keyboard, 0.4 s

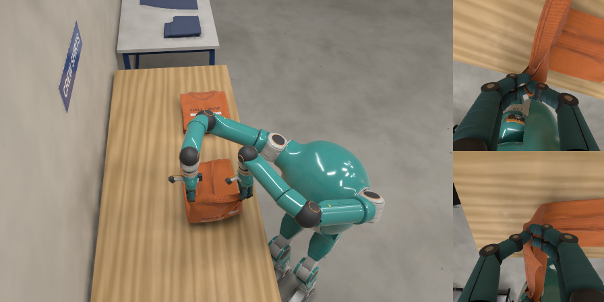R -104 1293 984, 0 100 -4, -15 4 99, 0, tips 0 -5 142, 12 9 145, -12 8 145. L 105 1293 1009, -2 100 1, -36 -2 93, 0, tips 0 5 141, 12 -5 144, -12 -6 145. Base. Camera 2375, 2 72 70, 100 -3 0

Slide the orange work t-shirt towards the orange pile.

R> r1 w1 L> r1 w2
